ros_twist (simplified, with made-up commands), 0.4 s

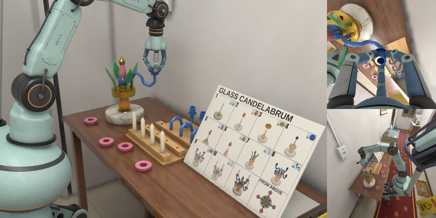R 488 -43 237, -3 3 -100, 36 -93 -4, 18, tips 0 -18 146, 14 8 146, -15 8 146. Base. Camera -538 -1146 669, 65 66 -38, 71 -70 -1

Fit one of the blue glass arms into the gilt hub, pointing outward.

twist: {linear: {x: -0.001, y: 0.002, z: -0.017}, angular: {x: 0.00, y: 0.00, z: 0.02}}
gripper: {position: 0.003}
thumb: {thumb_x: 0.000, thumb_y: 0.000, thumb_z: 0.000}
index: {index_x: 0.000, index_y: 0.000, index_z: 0.000}
middle: {middle_x: 0.000, middle_y: 0.000, middle_z: 0.000}
cmd_vel: {linear: {x: 0.000, y: 0.000}, angular: {z: 0.000}}
